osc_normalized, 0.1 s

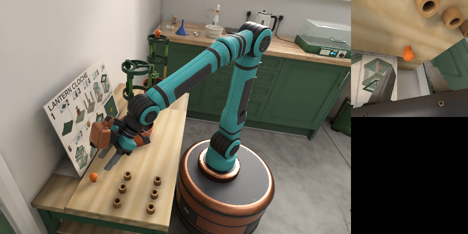R 544 501 87, 47 43 -77, -68 74 0, 51. Camera 282 994 675, 7 -81 -58, -98 -15 10

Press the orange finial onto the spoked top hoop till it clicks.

[0.000, 0.000, 0.000, 0.000, 0.000, 0.000, 0.06]
